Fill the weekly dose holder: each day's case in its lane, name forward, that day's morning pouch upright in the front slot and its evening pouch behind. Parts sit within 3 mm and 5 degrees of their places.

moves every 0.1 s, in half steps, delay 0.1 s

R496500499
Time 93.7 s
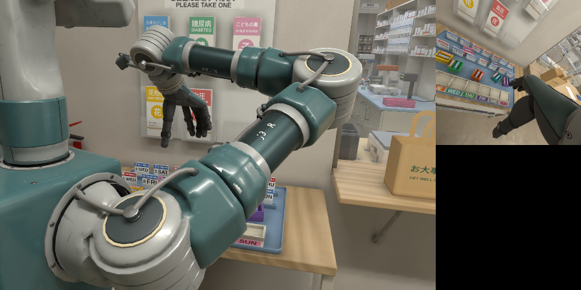C517 R479551435500600501549500587096t515488623i521606624m504606625r487607622l472604602e540514374

R496496499
R498488499e500490500
R498478499e502478501
R496468499e502468501
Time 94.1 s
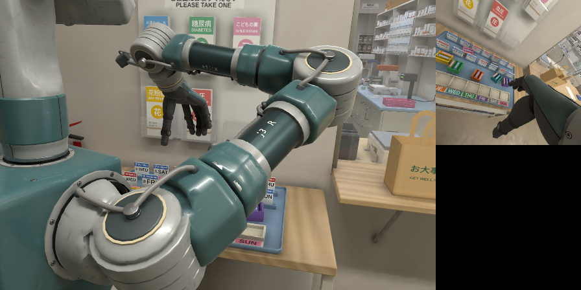C517 R479549435500600500549500587096t515488623i521606624m504606625r487607622l472604602e540513373

R496460499e500462500
R496450499e498456499
R498444499e498454499
R496450499e500456500
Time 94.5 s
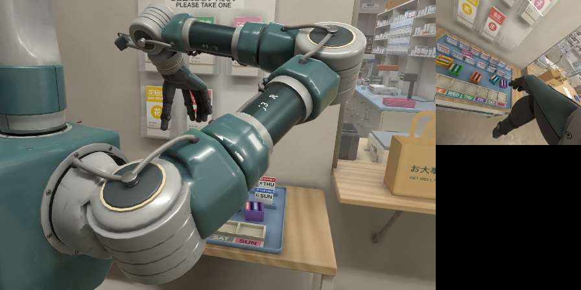C517 R479538435500600501549500587096t515488623i521606624m504606625r487607622l472604602e540502373

R496458499e500458500
R496460499e500460500
R498460499e502462501
R498456499e502460501
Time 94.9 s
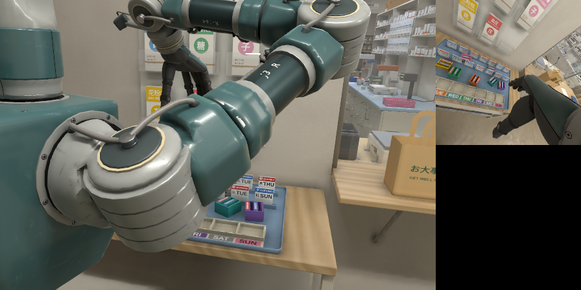C517 R479529434500600500549500587096t515488623i521606624m504606625r487607622l472604602e540493373

R496458499e502458501
R496454499e500456500
R496458499e500458500
R496458499e500460500
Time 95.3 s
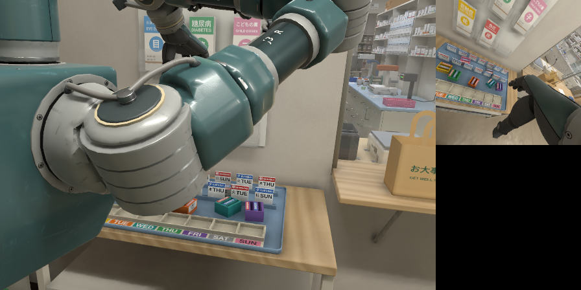C517 R479520434500600500549500587096t515488623i521606624m504606625r487607622l472604602e540484373

R496458499e500462500
R496460500e500464500
R496466500e502466501
R496464499e502464501
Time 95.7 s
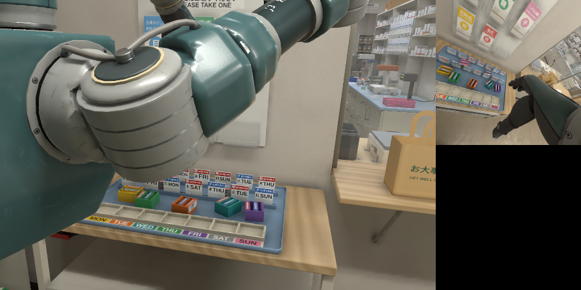C517 R479511435500600501549500587096t515488623i521606624m504606625r487607622l472604602e540475373

R496460499e502462501
R496458499e502460501
R496458499e502460501
R496462499e502462501
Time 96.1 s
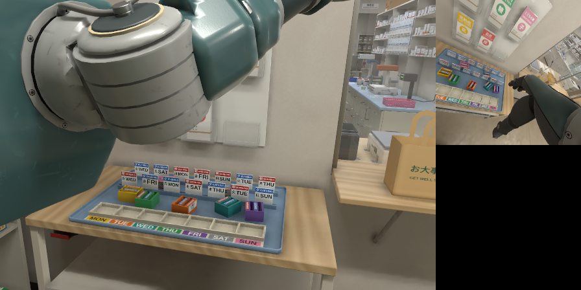C517 R479504435499600501549500587096t515488623i521606624m504606625r487607622l472604602e540469373

R496470499e504466501
R498482499e502478501
R498492499
hold
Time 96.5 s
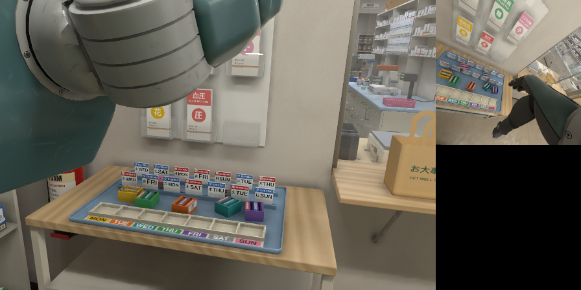C517 R479499434500600500549500587096t515488623i521606624m504606625r487607622l472604602e541461374

hold
hold
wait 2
R494500500499500502500
R485504499499500508500
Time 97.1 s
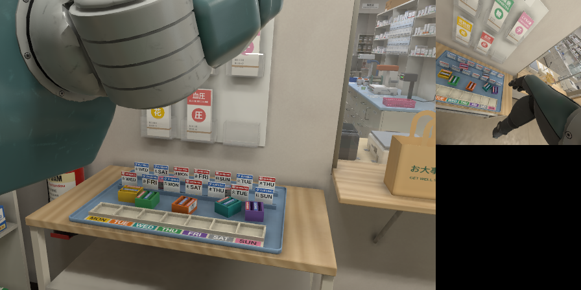C517 R479498435499600500549500587096t515488623i521606624m504606625r487607622l472604602e540462373

R477510498498500516500
R467516496497502525500e509518503
R456518497496504535500e512522502
R446518495492506544500e516530504
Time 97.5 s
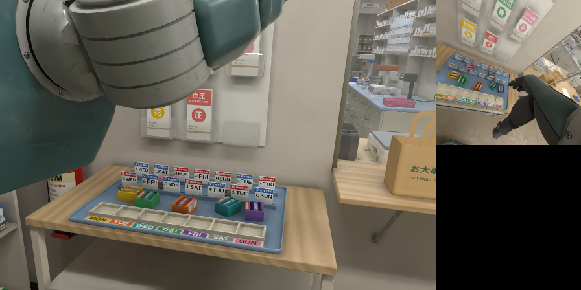C517 R475501434488599499549507587096t515488623i521606624m504606625r487607622l472604602e541464374

R437516491489508553500e518540504
R430510489485510563500e520546503
R424500487482514570500e520552503
R422488486477518579500e521558501
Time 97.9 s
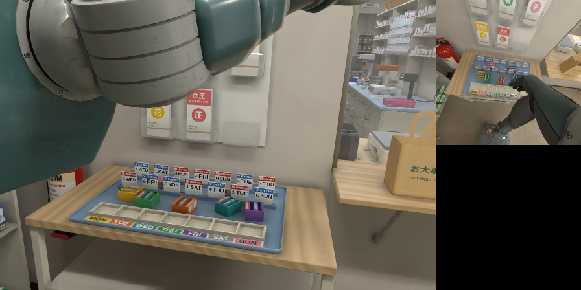C517 R459503432446584492545537581096t515488623i521606624m504606625r487607622l472604602e545474375

R425474485469522584500e522564499
R432458487462526590500e523570496
R443442492454530596500e522576493
R460428500443532601500e521578489
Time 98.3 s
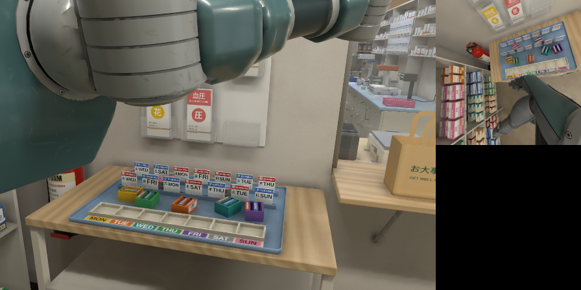C517 R443494430406532492521577561096t515488623i521606624m504606625r487607622l472604602e550488375

R482418513435532606500e518584485
R510412525428534608500e518590479
R541414539421532609500e516590474
R570426554415528613500e510586472
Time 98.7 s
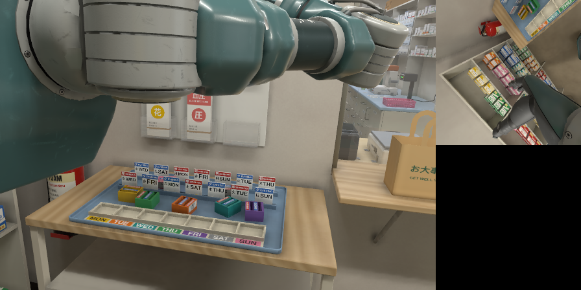C517 R442474434411458519461590518096t515488623i521606624m504606625r487607622l472604602e553505371

R597446566412526616500e509590465
R622472573409524618500e504590461
R641502574408520620500
R653536572411520623500
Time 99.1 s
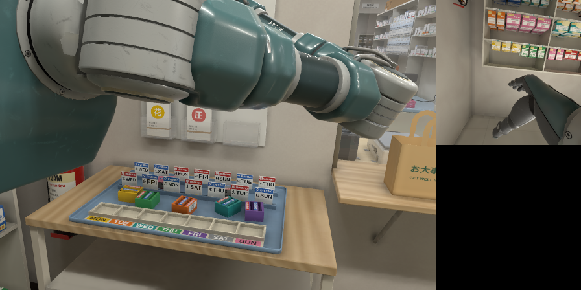C517 R468463451471435571405529488096t515488623i521606624m504606625r487607622l472604602e555522363

R659570566415520624500
R657602554420520624500e492576446
R650630539424522623500e494566442
R640652518429526621500e493562440
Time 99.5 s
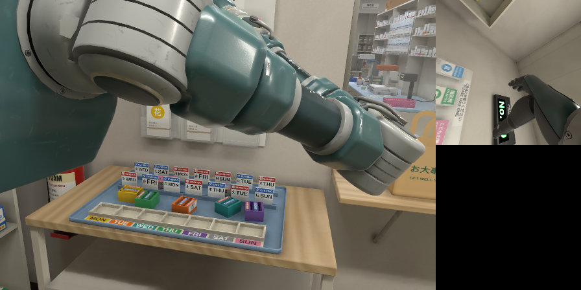C517 R504482465521489597421440511096t515488623i521606624m504606625r487607622l472604602e554537351

R627670498434532614500e489558438
R615682479439538607500e490550436
R603688457442542598500e488542434
R594690437444548586500e489536432
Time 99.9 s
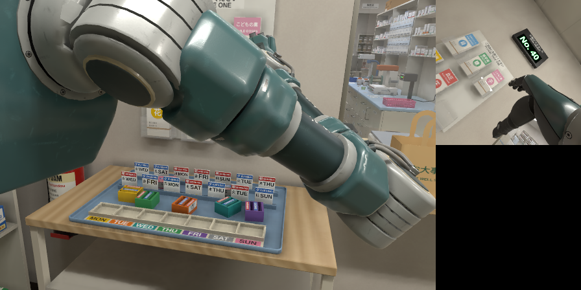C517 R531521463523555580495418557096t515488623i521606624m504606625r487607622l472604602e552548338

R586686417445552573500e491530433
R581680402448552560500e494522431
R575664389449552545500e493516433
R569644385452548531500
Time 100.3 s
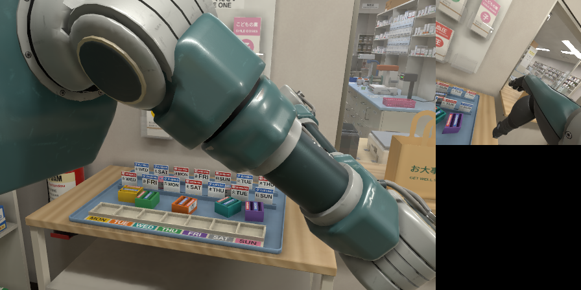C517 R549562444508588546554457572096t515488623i521606624m504606625r487607622l472604602e550553323

R560622386457542523500
R553602392460536515500
R543580403465530508500
R533562416472522507500
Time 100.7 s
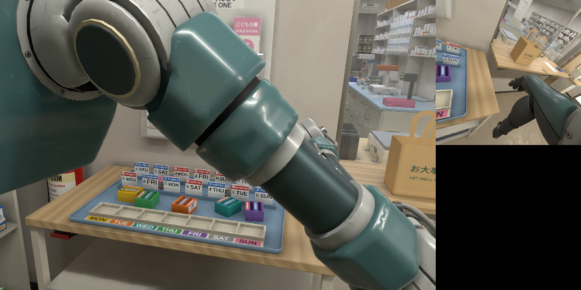C517 R562588419502599516579489560096t515488623i521606624m504606625r487607622l472604602e549553312

R526546431477518504500e498498471
R518530447482514502500e496500482
R507518469489508500500
R501508485
